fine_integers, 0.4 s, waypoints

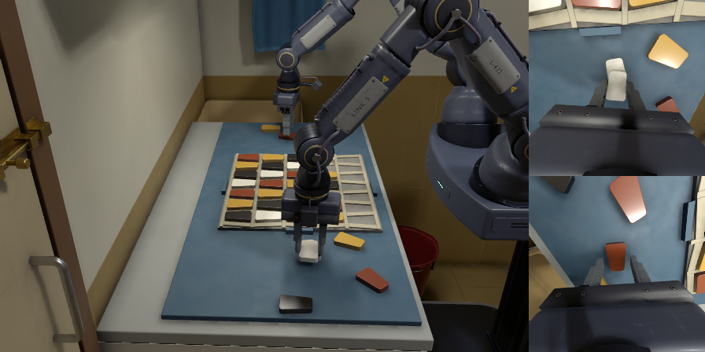R 543 -317 47, 0 0 -100, 19 98 0, 48. L 493 283 41, 0 0 -100, -99 14 0, 35. Base. Camera 533 1101 650, 5 -88 -48, -100 -5 -2
54306,-31717,4661,-2980,-31250,-32,4773,49340,28262,4075,-20656,23665,23,3485,0,0,0

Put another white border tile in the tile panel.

54257,-31793,4642,-2981,-31250,-30,4773,49270,27888,5949,-20795,23575,21,2516,-40,-22,-1
